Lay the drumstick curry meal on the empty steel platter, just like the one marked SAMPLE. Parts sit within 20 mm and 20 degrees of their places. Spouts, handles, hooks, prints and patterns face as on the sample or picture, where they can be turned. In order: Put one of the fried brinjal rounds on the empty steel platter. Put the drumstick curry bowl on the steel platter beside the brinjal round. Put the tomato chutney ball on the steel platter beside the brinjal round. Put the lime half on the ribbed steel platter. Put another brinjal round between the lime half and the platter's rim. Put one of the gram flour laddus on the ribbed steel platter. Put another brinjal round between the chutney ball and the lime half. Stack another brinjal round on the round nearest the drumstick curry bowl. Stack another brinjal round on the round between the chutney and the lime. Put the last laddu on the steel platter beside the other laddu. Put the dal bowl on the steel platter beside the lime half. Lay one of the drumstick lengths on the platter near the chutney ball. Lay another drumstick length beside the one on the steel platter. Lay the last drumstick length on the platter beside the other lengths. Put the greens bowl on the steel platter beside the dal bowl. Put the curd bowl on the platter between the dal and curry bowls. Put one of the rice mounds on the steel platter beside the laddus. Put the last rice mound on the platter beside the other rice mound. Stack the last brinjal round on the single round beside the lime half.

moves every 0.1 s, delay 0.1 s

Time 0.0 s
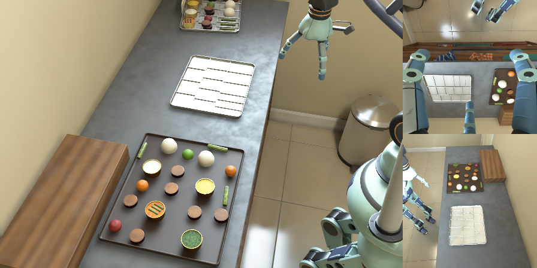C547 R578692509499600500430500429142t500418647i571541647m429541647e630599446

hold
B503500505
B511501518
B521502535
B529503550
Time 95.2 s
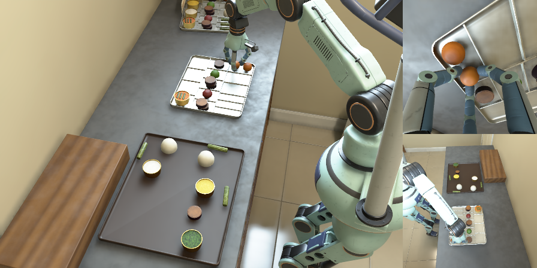C547 R531760593500600500404500473030t500477646i520511647m480512646e567654527

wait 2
R500499500t500504498i495497498m505497498
R500498500t500501499i498499499m502499499
R500492500t500499500i501501500m499501500
R500485498t500497500i503502500m497502500
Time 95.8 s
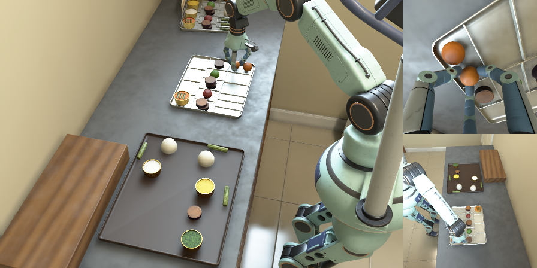C547 R531760593500600500404500473032t500476646i520512647m479512647e568653527

R498477490t500495500i504502500m496503500
R496473478t500484500i515508500m486508500
R493478463t500482500i517509500m484509500
R490488452500500499500
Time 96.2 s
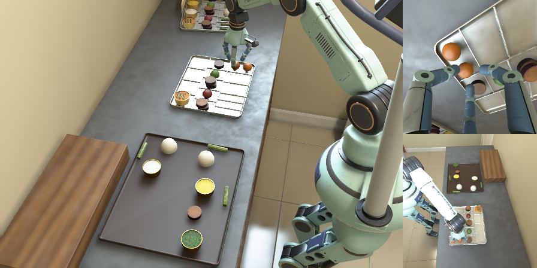C547 R530751588500600500404500473045t500469646i526515647m474515647e568646523

R488495447
R488498445
R489499445
R489500445
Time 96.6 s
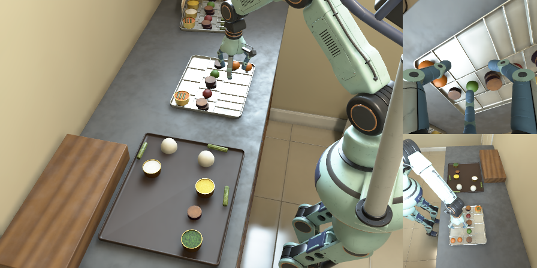C547 R525748566500600501404501473073t500455646i539522647m462522647e566633510

R489500447
R488500446
R488500446
R489500446
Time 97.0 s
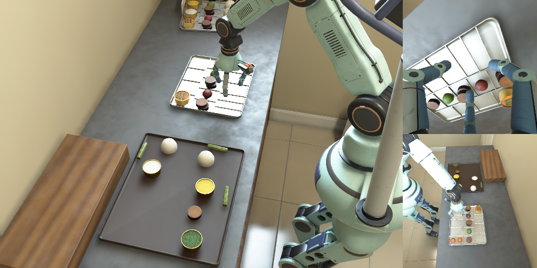C547 R519748539500600501404500473074t500455646i539522647m461522647e564623495

R489500447
R489500446500500500500
R489500446
R489499447
